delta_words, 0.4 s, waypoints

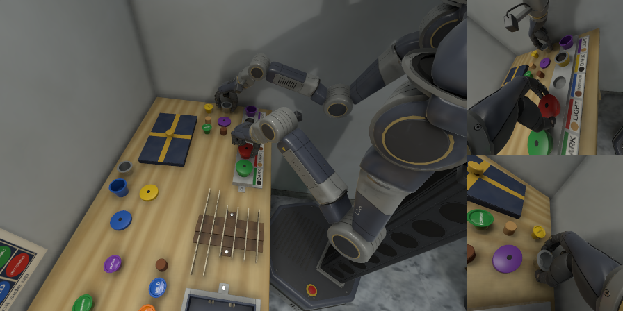R -6 569 740, -1 100 1, -89 -2 46, 45, tips 15 18 124, 24 78 125, 6 77 125, -10 40 65, -21 39 59. L 68 537 477, -1 100 2, 54 2 -84, 50, tips 15 -14 124, 24 -79 125, 6 -80 125, -10 -43 57, -22 -41 52. Base. Camera 595, 3 77 64, 100 -4 0

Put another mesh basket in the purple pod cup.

R up 1 tipaway 0 close 10t500507500i500491500m500492500r500500500l500499500 L right 0 close 3t500499500i500500500m500500500r500501501l501500500 B500500500
